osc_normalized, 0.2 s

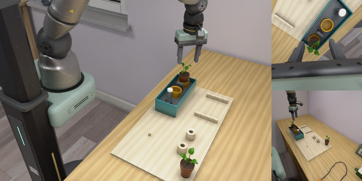R 360 -369 208, 0 0 -100, -70 72 0, 58. Camera -506 -671 722, 68 43 -60, 53 -85 0

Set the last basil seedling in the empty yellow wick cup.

[-0.268, -0.125, -0.013, -0.005, 0.000, -0.014, -0.06]
